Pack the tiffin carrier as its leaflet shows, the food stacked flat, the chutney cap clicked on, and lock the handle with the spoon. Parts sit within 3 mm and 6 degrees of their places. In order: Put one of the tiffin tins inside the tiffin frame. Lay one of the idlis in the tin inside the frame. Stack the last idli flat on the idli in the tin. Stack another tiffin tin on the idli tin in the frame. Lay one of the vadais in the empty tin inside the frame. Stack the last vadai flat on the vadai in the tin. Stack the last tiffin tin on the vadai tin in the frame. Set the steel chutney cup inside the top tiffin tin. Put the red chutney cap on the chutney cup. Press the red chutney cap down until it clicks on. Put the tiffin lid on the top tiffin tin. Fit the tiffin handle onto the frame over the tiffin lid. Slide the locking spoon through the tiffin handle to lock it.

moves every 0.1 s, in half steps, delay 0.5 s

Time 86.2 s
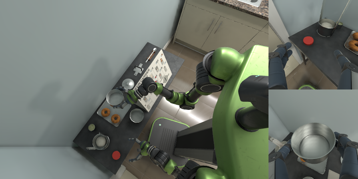C568 R467720320411545509510500600104t500439646i512560647m488560647e591742324 L484766247416553491490500599117t500568646i512434647m488434647e594718176

R528536454498486499500
R518524469
R510514485500494500500
hold
hold
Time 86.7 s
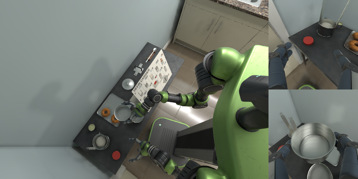C568 R478736301411545493492499600104t500439646i512560647m488560647e608739326 L484766247416553491490500599117t500568646i512434647m488434647e594718176

hold
hold
hold
hold
hold
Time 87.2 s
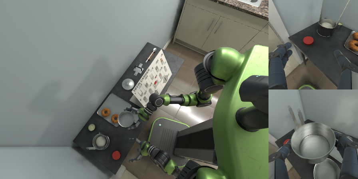C568 R481740295412545488486500599104t500439646i512560647m488560647e610738327 L484766247416553491490500599117t500568646i512434647m488434647e594718176

R502498501
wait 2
B501499505
B502495518
B504490536
L501500503 B506485552
B508483561
B508483562
B507485554
B505489540
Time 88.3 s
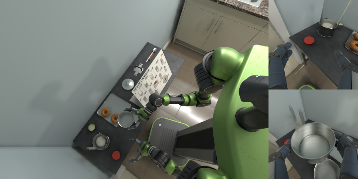C568 R480740292412545484481500598104t500439646i512560647m488560647e607738330 L485766243416553487485500599117t500568646i512434647m488434647e598718178

B503495522
hold
hold
hold
hold
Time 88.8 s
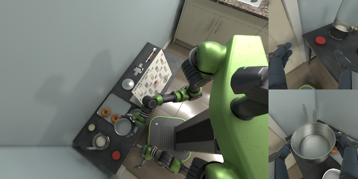C568 R475740281417545468464500593104t500439646i512560647m488560647e593738342 L490766234420553472467500594117t500568646i512434647m488434647e614718191

hold
hold
hold
hold
R500496500 L500498500
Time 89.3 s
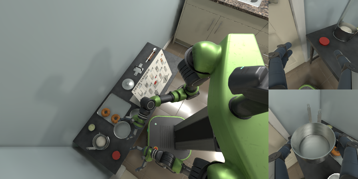C568 R475740278418545466461500592104t500439646i512560647m488560647e592738342 L491766232421553470465500594117t500568646i512434647m488434647e615718192

R500486500e500486500 L500486500e500486500
R501468501e500468500 L500468500e500470500
R501450501e500454500 L501452501e500452500
R501444501e500448500 L501444501e501448499
R500446500e500448500 L501446501e500448500
R500458500e501454501 L500458500e499454501
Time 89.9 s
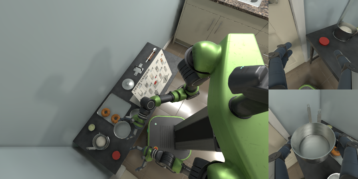C568 R475739279418545466461500592104t500439646i512560647m488560647e592738342 L491766232421553470465500594117t500568646i512434647m488434647e615718192

hold
hold
hold
hold
hold
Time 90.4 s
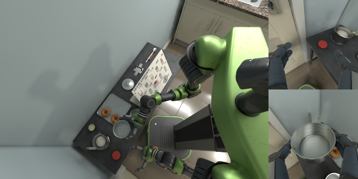C568 R475730279418545466462500592104t500439646i512560647m488560647e592728342 L491755233421553470465500594117t500568646i512434647m488434647e615707192

R500498497
R494498484
R485498465
R469498439
R459500416
R451498399
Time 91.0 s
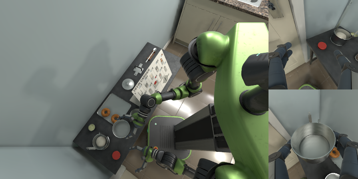C568 R475728279418545466461500592104t500439646i512560647m488560647e592726342 L490754232421553470465500594117t500568646i512434647m488434647e615706192

R450500392
R450498394
R455498400
R461498416
R469498431
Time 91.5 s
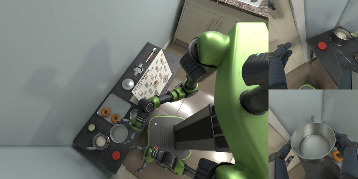C568 R468728265418545466462500592104t500439646i512560647m488560647e579729340 L490754232421553470465500594117t500568646i512434647m488434647e615706192

R478498452
R486498470
R494498487
R499498496
hold
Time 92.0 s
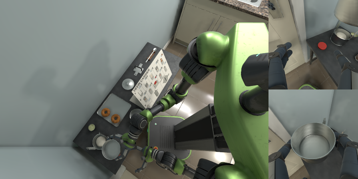C568 R458728245418545466462500592104t500439646i512560647m488560647e562730330 L490754232421553470465500594117t500568646i512434647m488434647e615706192

hold
hold
R501498501
R500498503500502500500
R487498512
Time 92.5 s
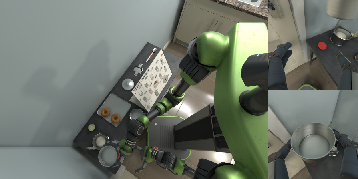C568 R456728241418545466462500592104t500439646i512560647m488560647e559730327 L490754232421553470465500594117t500568646i512434647m488434647e615706192

R470500527
R445500547
R428502563499500499500
R419502568
R420502567
R432502559
R444502548
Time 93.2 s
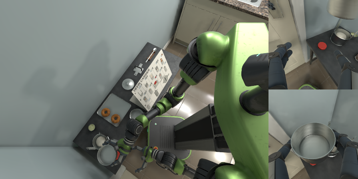C568 R450728245418546466462500593104t500439646i512560647m488560647e558730327 L490754232421553470465500594117t500568646i512434647m488434647e615706192

R454502539
R460504534
R472510526
R484520518
R492528510
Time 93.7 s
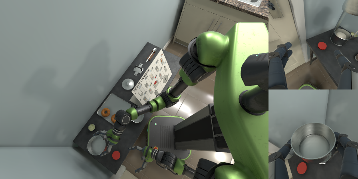C568 R436729257418546466462501592104t500439646i512560647m488560647e550729326 L490754232421553470465500594117t500568646i512434647m488434647e615706192

R498534504
R501536501
R501538501
R501534501
R503528500
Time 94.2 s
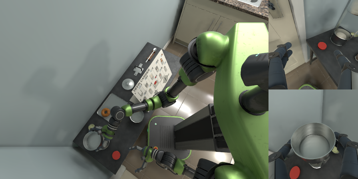C568 R429733262418546466462501593104t500439646i512560647m488560647e547728326 L490754232421553470465500594117t500568646i512434647m488434647e615706192

R504516502
hold
hold
R501498501
hold
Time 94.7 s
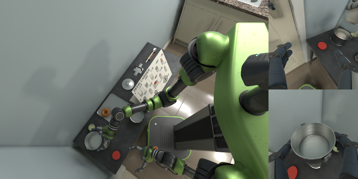C568 R429741262418546466462501593104t500439646i512560647m488560647e548729327 L490754232421553470465500594117t500568646i512434647m488434647e615706192

hold
R503514500
R504532499
R504560499
R503578500
R501582501
R503570503
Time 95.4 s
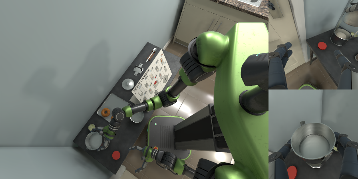C568 R429743262418546466462501593104t500439646i512560647m488560647e549729327 L490754232421553470465500594117t500568646i512434647m488434647e615706192

R503550503
R503534500
R501522501
R503516500
hold
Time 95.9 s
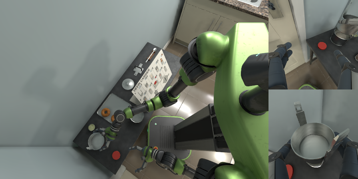C568 R429757262418546466462501593104t500439646i512560647m488560647e550729327 L490754232421553470465500594117t500568646i512434647m488434647e615706192

hold
R501500501
hold
hold
hold
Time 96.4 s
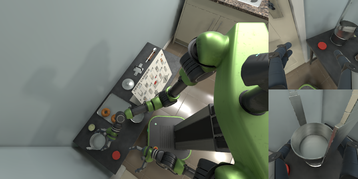C568 R430763262418546466462501593104t500439646i512560647m488560647e549729327 L490754232421553470465500594117t500568646i512434647m488434647e615706192

Rt500507501i500495501m500495501
Rt500501500i500500501m500500501
Rt500499500i500502500m500502500
Rt500497500i500502500m500502500
Rt500496500i500503500m500503500
Rt500492500i500507500m500508500
Rt500492500i500508500m500509500
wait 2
Ri500501500
hold
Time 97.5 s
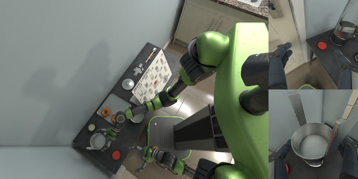C568 R429763262418546466462501593116t500433645i512566647m488566647e549729327 L490754232421553470465500594117t500568646i512434647m488434647e615706192

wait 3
R503498500
hold
hold
R517486506 Lt500492500i500509500m500507499
R535472514 L501500504t500488500i500512500m500511499
R557450524 L494502517500502494500t500489500i500512500m500511500
R571432533 L484506533502504487500t500498500i500502500m500501500
R576416545500504500500 L469510558507506478500t500488501i500510501m500509501
R570412558500508500500 L457516580507506469500t500498500i500502500m500502500
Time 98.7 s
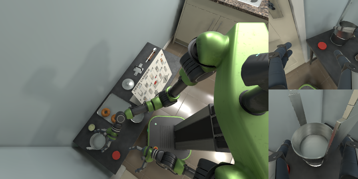C568 R431762263418546466462501593126t500427645i512572647m488572647e550729327 L490754232421553470465500594108t500563646i512439647m488438647e615706192

R550420582499518499500 L449520598509508462500t500488500i500510500m500510500
R528434602499528499500 L444522605509510459500t500501499i500499499m500501499
R510444615500534497500 L441522608510510458500t500493500i500505500m500506500
R506448619500536497500 L441522608510510458500t500504500i500497500m500498500
R504448621500538497500 L441522608510510458500t500504500
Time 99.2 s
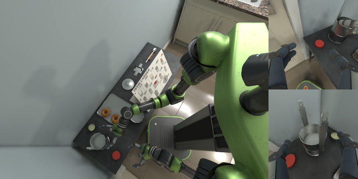C568 R444748270417546468464501593126t500427645i512572647m488572647e565730332 L486756241426562474467501595085t500551646i512450647m488448647e606713194

R504448621500538497500 L443522606512510457500
R503448622500538497500 L441524605512510457500
R503448622500538497500 L441524605510510458500
R503448622500538497500 L440524606510510458500i500499500
R503448619502538496500 L441522605512510459500
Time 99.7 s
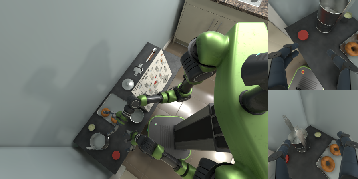C568 R448735297413548490489502599126t500427645i512572647m488572647e576730335 L472762266450585484476504597084t500551646i512450647m488450647e579727209

R503448619502538496500 L443522601510508461500
R503448619502538496500 L449522592510508464500
R503450616500538497500 L457518580509508468500
R503452611500536497500 L464514565508506473500
R503458595501532499500 L475508544505504482500
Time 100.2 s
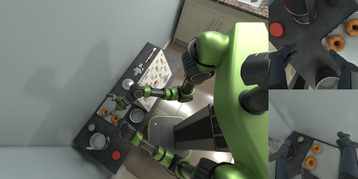C568 R448725321414550511514502599126t500427645i512572647m488572647e578730333 L461768287475597493483503598086t500552646i512449647m488450647e550730228

R503466578501526499500 L485504528503502489500
R503474554501518499500 L494502514
R504482537501512499500
R502490517
hold
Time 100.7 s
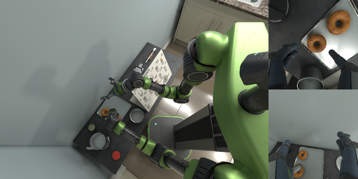C568 R448714348422553535541501591126t500427645i512572647m488572647e572730332 L452772305499600499488501599086t500552646i512449647m488450647e529723242

hold
hold
hold
hold
hold
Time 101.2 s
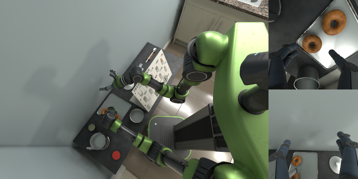C568 R448711355425553540547500588126t500427645i512572647m488572647e568730333 L451773306500600499489501599086t500552646i512449647m488450647e526722243

R503498497
hold
R502498496
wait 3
L504514496503494500500
L503532494503488500500
L505552493501486499500
L503558494500488500500
L503552497
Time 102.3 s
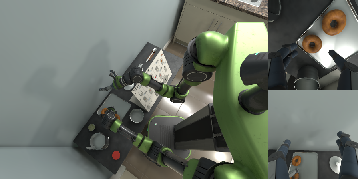C568 R448711354425553540547500588126t500427645i512572647m488572647e568730333 L451773306500600499489501599086t500552646i512449647m488450647e526722243

L501538499
L501520499
hold
hold
Lt500497500i500504500m500504500
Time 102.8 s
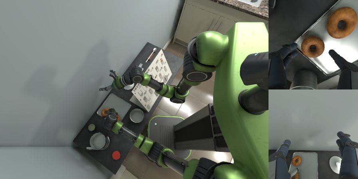C568 R448711354425553540547500588126t500427645i512572647m488572647e568730333 L452783305501600500481500598086t500552646i512449647m488450647e528723242

Lt500489500i500512500m500511500
Lm500511500
Lt500499500i500501500m500502500
Lt500497500i500502500m500503500
Lt500493499i500505500m500505500
Lt500490499i500507500m500507500
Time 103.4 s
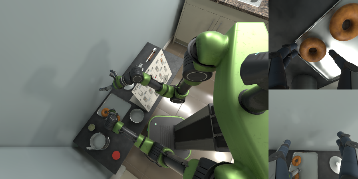C568 R448711354425553540547500588126t500427645i512572647m488572647e568730333 L452785305500600500481500598079t500549646i512453647m488452647e528723242

Lt500491499i500508499m500508499
Lt500491499i500508499m500509499
Li500509499
Li500508499
hold
L501494499
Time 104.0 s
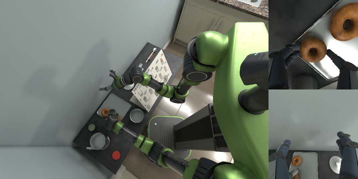C568 R448711354425553540547500588126t500427645i512572647m488572647e568730333 L452785305500600500481500598068t500543645i512458647m488458647e528723242

L501478499
L501454499
L505422490
L510398478
L519392453
L527398426
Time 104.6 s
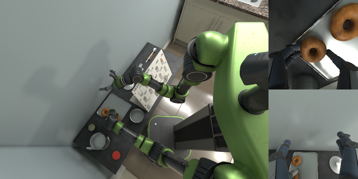C568 R448711354425553540547500588126t500427645i512572647m488572647e568730333 L452783305500600500481500598066t500542645i512459646m488459646e528723242

L531410404
L529420390
L517438379
L505454371
L491474368
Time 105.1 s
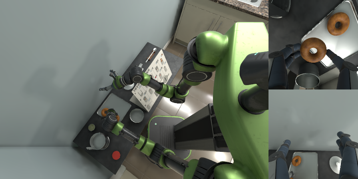C568 R448711354425553540547500588126t500427645i512572647m488572647e568730333 L455763297500600501481499598066t500542645i512459646m488459646e531725239

L481488366499502499500
L475496369
L475498374
L477498391
L481500411
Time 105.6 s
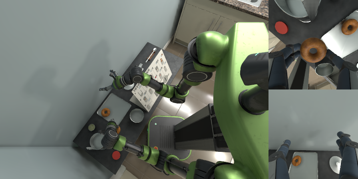C568 R448711354425553540547500588126t500427645i512572647m488572647e568730333 L457752273500600501481499598066t500542645i512459646m488459646e537727230

L487500436
L493500457
L497498479
L499498490
hold
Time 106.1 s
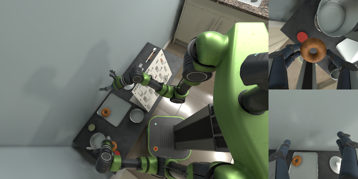C568 R448711354425553540547500588126t500427645i512572647m488572647e568730333 L451752248500600501482499598066t500542645i512459646m488459646e535727224

R503498500
hold
hold
L488498514
L470498527
